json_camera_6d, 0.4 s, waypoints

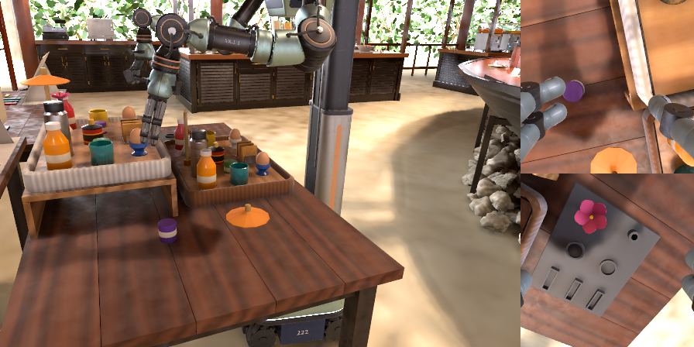R -448 -361 1526, -5 92 38, -83 -25 50, 123, tips 0 -71 146, 12 69 147, -12 69 147. L -252 -95 902, -28 90 33, -12 -37 92, 66, tips 0 42 145, 12 -41 146, -12 -41 146. Base. Camera 1259, 3 -93 -37
{"right": {"position": [-0.448, -0.361, 1.526], "rotation": [-0.551, 0.291, -0.782, -0.833, -0.245, 0.496], "gripper": 0.123, "thumb": [0.000, -0.071, 0.146], "index": [0.012, 0.069, 0.147], "middle": [-0.012, 0.069, 0.147]}, "left": {"position": [-0.252, -0.095, 0.902], "rotation": [-0.953, -0.220, -0.207, -0.115, -0.369, 0.922], "gripper": 0.066, "thumb": [0.000, 0.042, 0.145], "index": [0.012, -0.041, 0.146], "middle": [-0.012, -0.041, 0.146]}, "base": [0.000, 0.000, 0.000]}

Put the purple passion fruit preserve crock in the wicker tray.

{"right": {"position": [-0.448, -0.288, 1.537], "rotation": [-0.342, 0.340, -0.876, -0.939, -0.158, 0.305], "gripper": 0.092, "thumb": [0.000, -0.057, 0.146], "index": [0.012, 0.051, 0.147], "middle": [-0.012, 0.051, 0.147]}, "left": {"position": [-0.233, -0.020, 0.896], "rotation": [-0.953, -0.221, -0.207, -0.115, -0.370, 0.922], "gripper": 0.052, "thumb": [0.000, 0.035, 0.145], "index": [0.012, -0.035, 0.146], "middle": [-0.012, -0.035, 0.146]}, "base": [0.000, 0.000, 0.000]}
